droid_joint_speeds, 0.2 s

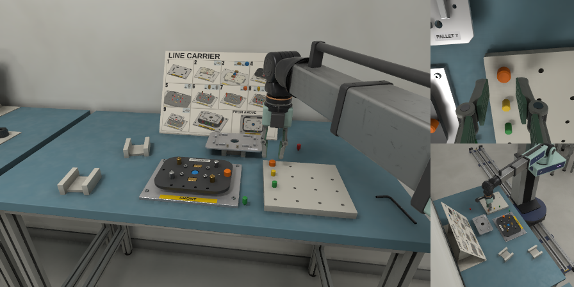R joints 69 92 142 142 0 -92 23, 319 -693 913, 0 0 -100, -100 3 0, 31. Torso joints 630. Base. Camera 385 -22 1279, 12 -88 -46, -99 -14 0

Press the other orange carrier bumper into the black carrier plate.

[0.01, 0.00, 0.002, 0.002, 0.03, 0.00, -0.01, 0.63, 0.000, 0.000, 0.000, 0.00]
